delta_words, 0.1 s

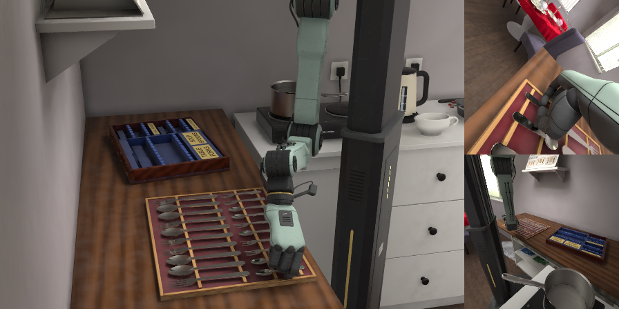R 121 802 1168, -17 99 -1, 20 3 -98, 0, tips 22 44 127, 25 69 130, 8 53 78, -14 51 69. Base. Camera 813, 0 39 92, 100 0 0

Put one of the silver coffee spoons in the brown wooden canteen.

R up 2 tipaway 0 open 1t500503499i500498499m500500501r500500500 B500500500
